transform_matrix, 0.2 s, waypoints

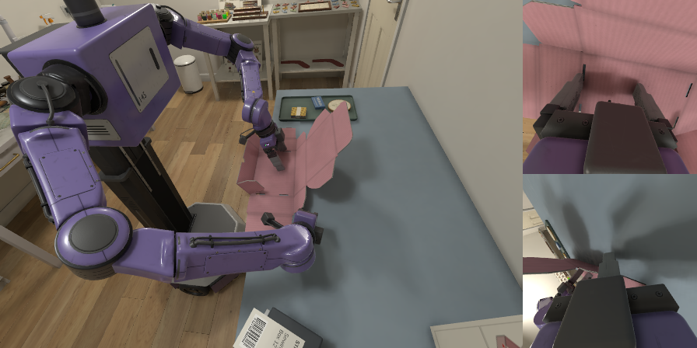R 573 -219 25, 18 72 -66, -17 -64 -75, 0. L 475 45 19, 35 0 -94, 0 -100 0, 94. Base. Camera 545 -588 623, -16 66 -73, 99 13 -10
right matrix: 0.968 -0.172 0.181 0.573 -0.250 -0.642 0.725 -0.219 -0.008 -0.747 -0.665 0.025; gripper: 0.000
left matrix: 0.936 0.000 0.353 0.475 0.000 -1.000 0.000 0.045 0.353 0.000 -0.936 0.019; gripper: 0.094
base: 0.000 0.000 0.000

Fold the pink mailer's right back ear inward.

right matrix: 0.967 -0.173 0.186 0.569 -0.254 -0.645 0.721 -0.183 -0.004 -0.744 -0.668 0.022
left matrix: 0.940 -0.008 0.342 0.474 -0.008 -1.000 -0.001 0.046 0.342 -0.002 -0.940 0.009
